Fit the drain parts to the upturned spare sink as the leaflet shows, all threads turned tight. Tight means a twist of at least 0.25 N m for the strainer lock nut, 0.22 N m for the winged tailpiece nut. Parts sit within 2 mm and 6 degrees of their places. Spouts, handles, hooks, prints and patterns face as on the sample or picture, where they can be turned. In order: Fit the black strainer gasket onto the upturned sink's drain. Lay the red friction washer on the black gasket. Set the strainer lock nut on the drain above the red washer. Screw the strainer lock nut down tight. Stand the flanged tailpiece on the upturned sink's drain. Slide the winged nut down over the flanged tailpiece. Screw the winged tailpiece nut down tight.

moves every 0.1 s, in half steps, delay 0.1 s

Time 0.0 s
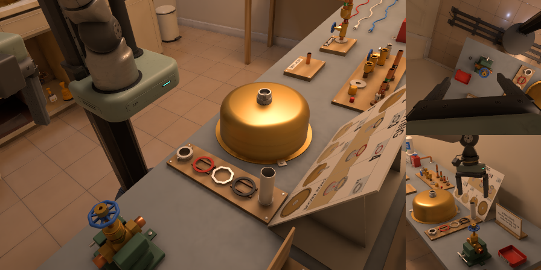C541 R436550314486599492519511598110e420478404

hold
R506504502
R513508507498502498496
R529518516498506496500
R544528525496508494496
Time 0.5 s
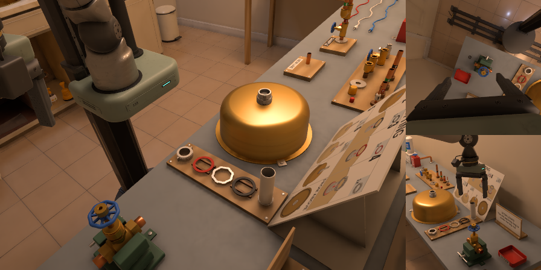C541 R439552316487599492521511597106e421477406

R560538533497510492500
R571544540497512490495
R581548542495514490500
R583550545495514490496
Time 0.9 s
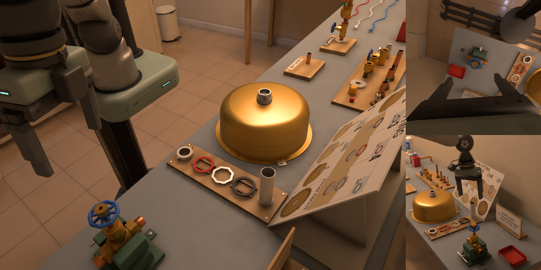C541 R454562324493599489531513594097e425475410

R581552546497514488500
R579550544497514488495
R581550544495514488500
R581550544495514488496
